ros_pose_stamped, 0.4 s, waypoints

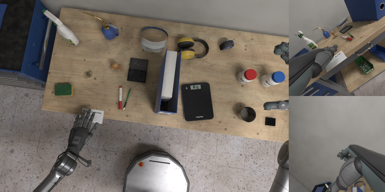R 705 -84 734, 13 97 -22, 99 -11 11, 114, tips 18 -13 147, 25 124 148, 5 125 149, -15 125 145, -33 123 122. L 456 494 28, 11 -2 -99, -99 5 -11, 35, tips 66 -123 88, 32 -171 115, 5 -183 122, -21 -172 116, -47 -144 104. Camera 569 209 1170, 12 0 -99, 13 -99 1
right_pose: {position: {x: 0.7053, y: -0.0838, z: 0.7341}, orientation: {x: -0.557, y: -0.546, z: -0.494, w: 0.385}}
right_gripper: {position: 0.1142}
right_thumb: {thumb_x: 0.0177, thumb_y: -0.0127, thumb_z: 0.1470}
right_index: {index_x: 0.0251, index_y: 0.1241, index_z: 0.1484}
right_middle: {middle_x: 0.0047, middle_y: 0.1246, middle_z: 0.1491}
right_ring: {ring_x: -0.0149, ring_y: 0.1251, ring_z: 0.1447}
right_little: {little_x: -0.0334, little_y: 0.1230, little_z: 0.1224}
left_pose: {position: {x: 0.4560, y: 0.4941, z: 0.0279}, orientation: {x: -0.686, y: 0.725, z: -0.046, w: 0.035}}
left_gripper: {position: 0.0354}
left_thumb: {thumb_x: 0.0660, thumb_y: -0.1235, thumb_z: 0.0880}
left_index: {index_x: 0.0317, index_y: -0.1706, index_z: 0.1152}
left_middle: {middle_x: 0.0054, middle_y: -0.1826, middle_z: 0.1216}
left_ring: {ring_x: -0.0210, ring_y: -0.1724, ring_z: 0.1160}
left_little: {little_x: -0.0471, little_y: -0.1439, little_z: 0.1045}

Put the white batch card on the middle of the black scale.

right_pose: {position: {x: 0.7056, y: -0.0832, z: 0.7339}, orientation: {x: -0.556, y: -0.546, z: -0.494, w: 0.385}}
left_pose: {position: {x: 0.4769, y: 0.4901, z: 0.0140}, orientation: {x: -0.673, y: 0.676, z: -0.214, w: 0.211}}
left_gripper: {position: 0.0352}
left_index: {index_x: 0.0323, index_y: -0.1707, index_z: 0.1152}
left_middle: {middle_x: 0.0055, middle_y: -0.1828, middle_z: 0.1214}
left_ring: {ring_x: -0.0209, ring_y: -0.1726, ring_z: 0.1155}
left_little: {little_x: -0.0473, little_y: -0.1466, little_z: 0.1010}
